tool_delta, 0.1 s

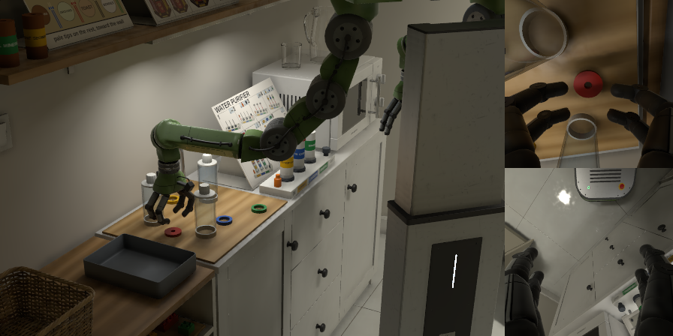R 473 717 2096, 0 100 0, -96 0 -27, 126, tips 18 -74 147, 18 74 147, -18 74 147, -18 -74 147. L -233 894 1820, 0 100 0, -67 0 -74, 48, tips 18 32 130, 18 -32 131, -18 -31 131, -18 32 130. Base. Camera 1749, 0 38 93, 100 1 0

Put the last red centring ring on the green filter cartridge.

R500500500500500500500 L500500506500500500501i500500500m500500500r500500500 B500500500
